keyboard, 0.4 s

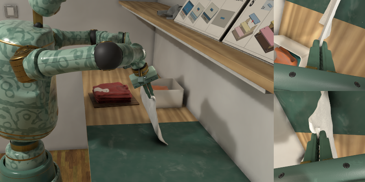R 85 469 1233, 38 90 21, -90 41 -16, 4. L 40 466 1471, 45 89 -10, -86 40 -30, 3. Base. Camera 693, 2 35 94, 100 -5 0

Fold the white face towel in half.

R> a19 r44 w25 i2 e1 l4 x4 L> a19 r44 w29 i1 l4 x2
